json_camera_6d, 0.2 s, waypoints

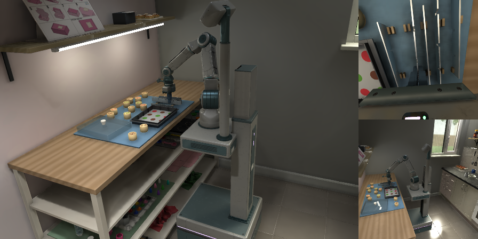R -68 -132 2135, 5 92 40, 48 -37 79, 2. Base. Camera 781, -6 -91 -40
{"arm": {"position": [-0.068, -0.132, 2.135], "rotation": [-0.874, -0.153, 0.461, 0.483, -0.373, 0.792], "gripper": 0.002}, "base": [0.000, 0.000, 0.000]}

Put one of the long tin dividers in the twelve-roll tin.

{"arm": {"position": [-0.072, -0.158, 2.120], "rotation": [-0.886, -0.143, 0.440, 0.460, -0.377, 0.804], "gripper": 0.000}, "base": [0.000, 0.000, 0.000]}
